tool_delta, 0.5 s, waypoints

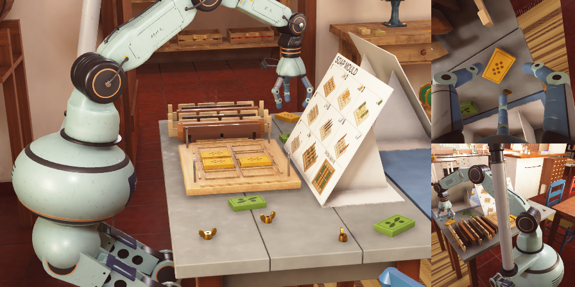R 224 567 2132, 0 100 1, 80 0 60, 77, tips 0 -47 146, 40 23 146, -40 23 146. Base. Camera 622, -1 31 95, 100 3 0

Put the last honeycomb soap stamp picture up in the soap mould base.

R498498536500500500501i499500500m500500500
